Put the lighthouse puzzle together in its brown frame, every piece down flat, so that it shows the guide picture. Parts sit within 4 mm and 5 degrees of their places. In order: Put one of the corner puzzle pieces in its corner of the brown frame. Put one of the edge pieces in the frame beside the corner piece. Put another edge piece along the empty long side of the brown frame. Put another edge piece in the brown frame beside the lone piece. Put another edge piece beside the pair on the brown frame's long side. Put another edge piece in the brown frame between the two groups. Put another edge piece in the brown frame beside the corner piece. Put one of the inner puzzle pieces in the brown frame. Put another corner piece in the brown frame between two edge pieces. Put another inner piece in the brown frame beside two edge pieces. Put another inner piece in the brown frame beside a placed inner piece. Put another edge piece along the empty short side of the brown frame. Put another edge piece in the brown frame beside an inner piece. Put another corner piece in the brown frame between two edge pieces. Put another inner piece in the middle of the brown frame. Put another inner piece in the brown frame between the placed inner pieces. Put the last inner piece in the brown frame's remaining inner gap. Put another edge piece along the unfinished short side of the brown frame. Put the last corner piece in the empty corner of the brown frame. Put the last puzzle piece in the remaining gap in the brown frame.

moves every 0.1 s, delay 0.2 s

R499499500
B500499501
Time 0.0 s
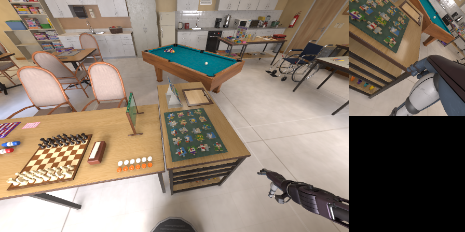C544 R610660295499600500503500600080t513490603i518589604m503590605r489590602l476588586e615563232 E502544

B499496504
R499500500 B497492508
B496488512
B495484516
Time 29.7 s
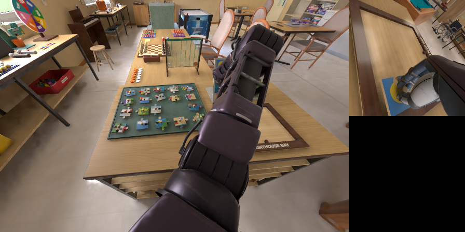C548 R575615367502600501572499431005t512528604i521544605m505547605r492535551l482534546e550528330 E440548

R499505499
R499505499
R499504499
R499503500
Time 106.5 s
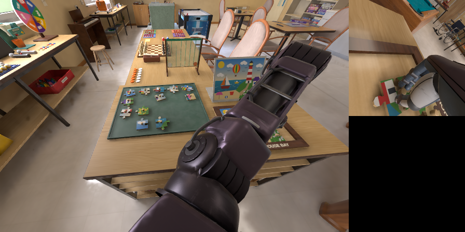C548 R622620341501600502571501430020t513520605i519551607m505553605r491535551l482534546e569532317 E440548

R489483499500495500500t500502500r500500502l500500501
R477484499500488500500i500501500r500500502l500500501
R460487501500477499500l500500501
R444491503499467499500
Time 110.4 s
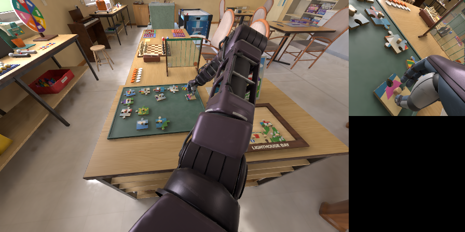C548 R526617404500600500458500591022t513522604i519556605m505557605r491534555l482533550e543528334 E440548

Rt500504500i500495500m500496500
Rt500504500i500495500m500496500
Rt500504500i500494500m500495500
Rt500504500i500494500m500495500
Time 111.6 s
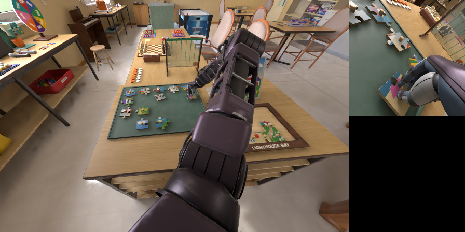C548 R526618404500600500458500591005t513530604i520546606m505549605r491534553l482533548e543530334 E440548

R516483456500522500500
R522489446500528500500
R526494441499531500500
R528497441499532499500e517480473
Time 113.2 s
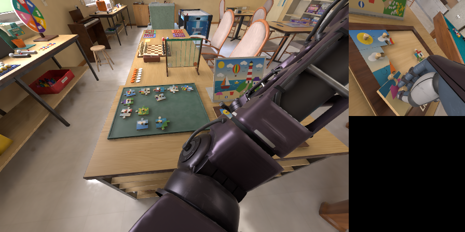C548 R574611327499600501591501542005t513529605i520546606m505548605r492535551l482533546e566504297 E440548

hold
hold
R499499500
hold
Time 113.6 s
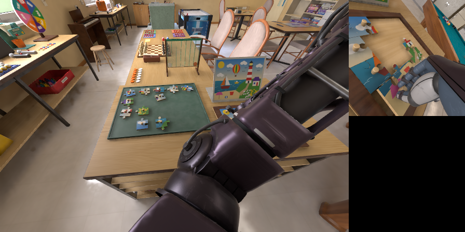C548 R578613323500600500595500532005t513529605i520546606m505548605r492535551l482534546e568506296 E440548

R499500500
R499502500501499500500
R499504500501498500500
R499506499501497500500
R499506499
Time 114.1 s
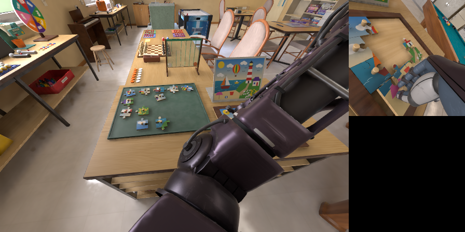C548 R579613323500600500595500533005t513529605i520546606m505548605r492535551l482534546e568506296 E440548

R498506499500498501500
R498505500
R498505500500499500500
R499505500
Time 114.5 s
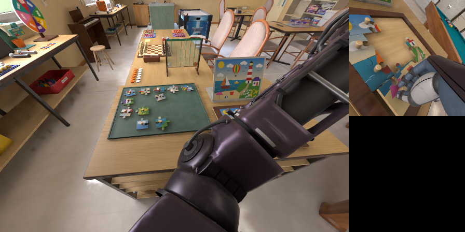C548 R578616323499600501593501536005t513529605i520546606m505548605r492535551l482534546e570509296 E440548

R499504499
R499503499
R499503499t500505498
R499504500
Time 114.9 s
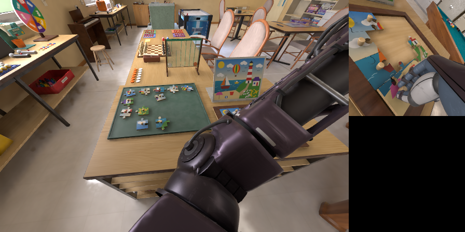C548 R578618323499600500593501536005t513529605i520546606m505548605r492535551l482534546e572511297 E440548

R499505500
R499506500
R499499499
hold
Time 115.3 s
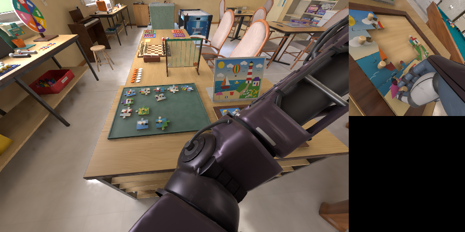C548 R579619323499600501593500536005t513528605i520545605m505546604r492535551l482534546e572512298 E440548

hold
hold
hold
hold
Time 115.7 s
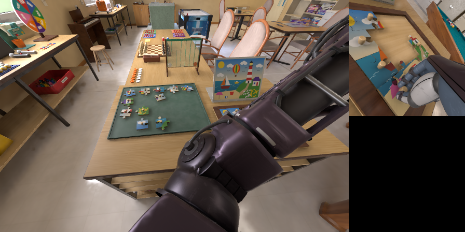C548 R578619323499600501593501536005t513528604i520545606m505547605r492535551l482534546e572512297 E440548

R499498499501499500500
R499496499501499501500
R499495499502499502500
R499495499503498503500
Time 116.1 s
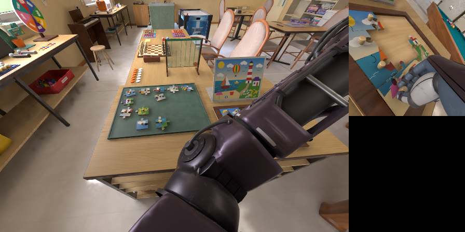C548 R578619322499600501593501537005t513529604i520545606m505547605r492535551l482534546e572512297 E440548

R499497499503498503500
R499498500502498502500
R499499500501499501500
R499499500
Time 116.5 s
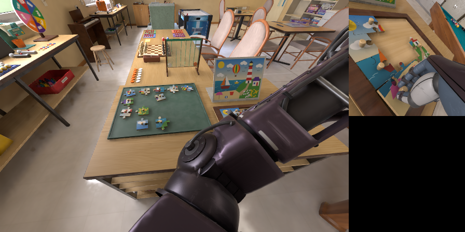C548 R578617323495600505592503539005t513529604i520545606m505547605r492535551l482534546e573510292 E440548

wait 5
R498499500
hold
hold
hold
R499501500500502500500
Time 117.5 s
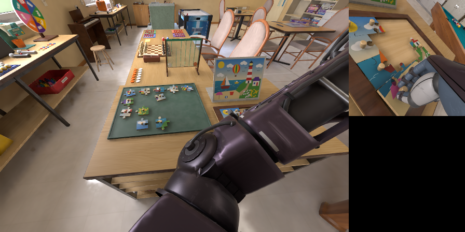C548 R578617323494600505592503540005t513529604i520545606m505547605r492535551l482534546e574510291 E440548

R500503500499505499500
R500504500499506499500
R499504500t499506499i500498500
R498503500
R497501499
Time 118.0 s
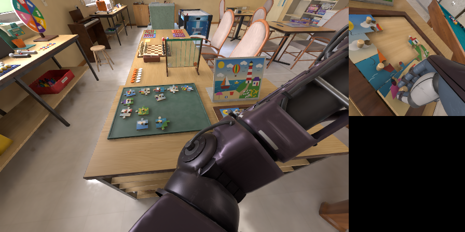C548 R579618323495600504594503535005t513529604i520545606m505547605r492535551l482534546e573511294 E440548

R497500500
R500499501
R501499502
R498500501
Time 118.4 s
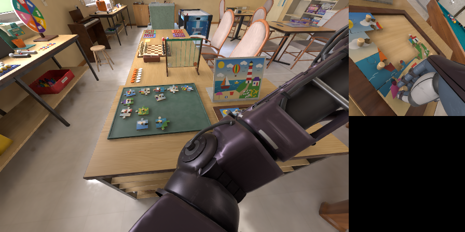C548 R578619323495600504594503534005t512530605i521546606m505548605r492535551l482534546e574512294 E440548

R496500499
R497500497
R500500497
R501500498
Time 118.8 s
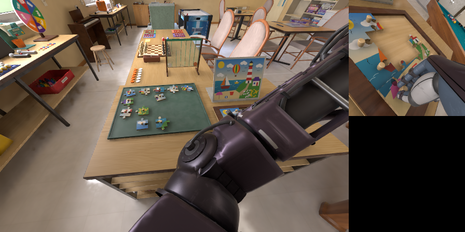C548 R578619323495600504594503534004t512530605i521546606m505548605r492535551l482534546e574512295 E440548

R501500499
R500501500
R498502501
R498504501
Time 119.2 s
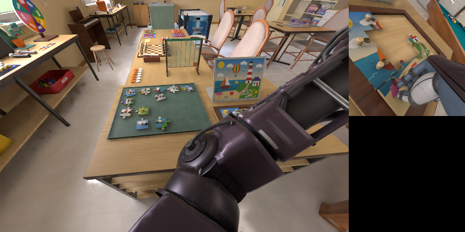C548 R578619323495600504594503534004t512530605i521546606m505548605r492535551l482534546e574512294 E440548

R498504500t501505498i499497498
hold
hold
hold
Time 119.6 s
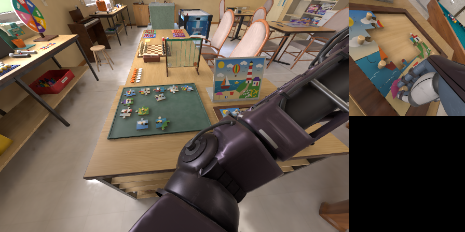C548 R578621323495600504594503534004t512530605i521545606m505548605r492535551l482534546e575514295 E440548

hold
Rt500503500i499499500m500499500
R498499500t500501500i500499500m500499500
Rt500498500i500502500m500502500
R499499500t500496500i500504500m500504500
Rt500491500i501512500m500510500r500500501l500500501
R499497499t500489500i500515500m500512500r500500502
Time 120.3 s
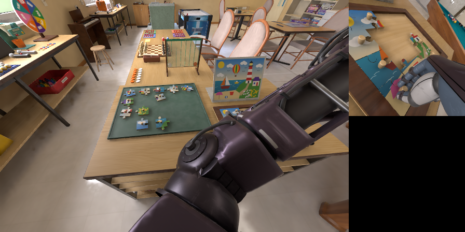C548 R578621323495600504594503534006t513529605i521546606m505549605r492535551l482534546e575514295 E440548

R499491499t500492500i499511500m500509500r500499503l500500501
R498486501i499505500m500504500l500500501
R493483507500498500500t500499500r500500502l500500501
R485483516500494500500r500500502l500500501
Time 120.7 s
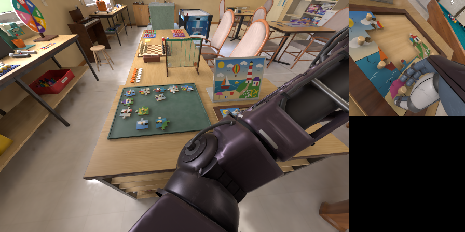C548 R578619323495600504594503534029t513518605i521560606m505560605r492534553l482534547e574513294 E440548

R475487530500489499500l500500501
R465491543500484498500l500500501
R460495551500481498500e481502533
R458497553500480499500
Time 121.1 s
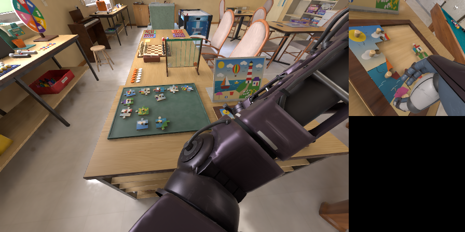C548 R573613330495600504591503542031t513517605i520561606m505561605r492534555l482534548e569507297 E440548

R456498553501480499500
R456498553501480499500
R457499554501480499500
R457499554501480499500
